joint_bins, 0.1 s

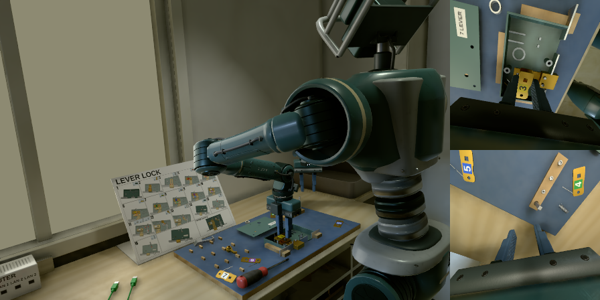R joints 49 50 -60 96 -115 89 88, 459 -279 112, 0 0 -100, 75 66 0, 35. L joints 73 17 -109 104 -113 71 2, 339 16 57, 1 -1 -100, -100 3 -1, 25. Torso joints 487. Base. Camera -350 806 550, 76 -62 -19, -64 -77 -7

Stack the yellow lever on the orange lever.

128 128 128 128 128 128 128 82 128 128 128 128 128 128 128 40 128 128 128 128
